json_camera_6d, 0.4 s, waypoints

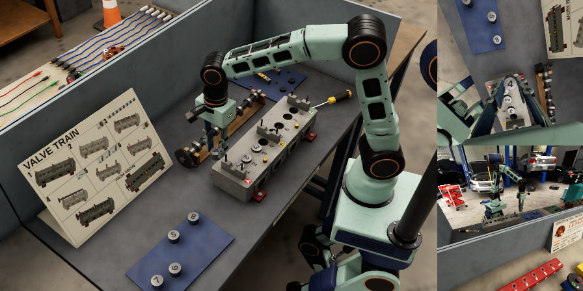R -8 7 1291, 0 70 71, -79 -43 42, 32. Base. Camera 1140, 0 -70 -72
{"arm": {"position": [-0.008, 0.007, 1.291], "rotation": [-0.607, 0.567, -0.557, -0.795, -0.434, 0.424], "gripper": 0.032}, "base": [0.000, 0.000, 0.000]}

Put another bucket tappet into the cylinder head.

{"arm": {"position": [0.112, -0.086, 1.349], "rotation": [-0.606, 0.571, -0.553, -0.795, -0.429, 0.429], "gripper": 0.024}, "base": [0.000, 0.000, 0.000]}
